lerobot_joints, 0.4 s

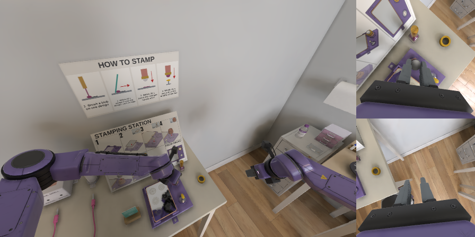R joints 93 93 78 132 52 74 11, 443 -328 918, 40 9 -91, 21 -98 0, 27. L joints 89 33 75 115 43 74 35, 458 15 862, 31 -22 -92, -58 -82 0, 24. Torso joints 736. Base. Camera 136 0 1465, 78 -1 -62, -1 -100 0
{"right_j1.pos": 93.3, "right_j2.pos": 92.6, "right_j3.pos": 78.3, "right_j4.pos": 132.0, "right_j5.pos": 51.6, "right_j6.pos": 73.9, "right_j7.pos": 10.5, "right_grip.pos": 29, "left_j1.pos": 88.8, "left_j2.pos": 32.8, "left_j3.pos": 74.9, "left_j4.pos": 115.4, "left_j5.pos": 42.8, "left_j6.pos": 73.5, "left_j7.pos": 34.7, "left_grip.pos": 26, "t1.pos": 736.3, "forward.pos": 0.0, "left.pos": 0.0, "turn_left.pos": 0.0}

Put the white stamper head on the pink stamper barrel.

{"right_j1.pos": 93.3, "right_j2.pos": 92.6, "right_j3.pos": 78.4, "right_j4.pos": 132.1, "right_j5.pos": 51.5, "right_j6.pos": 73.9, "right_j7.pos": 10.6, "right_grip.pos": 29, "left_j1.pos": 88.4, "left_j2.pos": 32.7, "left_j3.pos": 74.5, "left_j4.pos": 115.2, "left_j5.pos": 42.4, "left_j6.pos": 73.2, "left_j7.pos": 34.8, "left_grip.pos": 24, "t1.pos": 736.3, "forward.pos": 0.0, "left.pos": 0.0, "turn_left.pos": 0.0}
